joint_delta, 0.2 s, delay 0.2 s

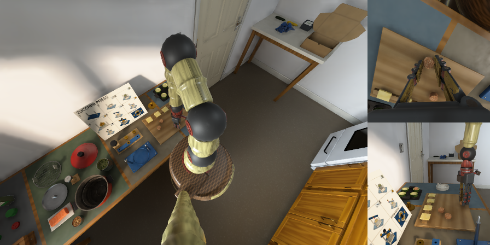R joints 27 11 52 112 -1 6 -46, 339 -157 47, 0 0 -100, -34 94 0, 33. Torso joints 375. Base. Camera 18 142 986, 29 -33 -90, -75 -66 0

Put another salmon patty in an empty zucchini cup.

R497492454479505576498498 B500500500
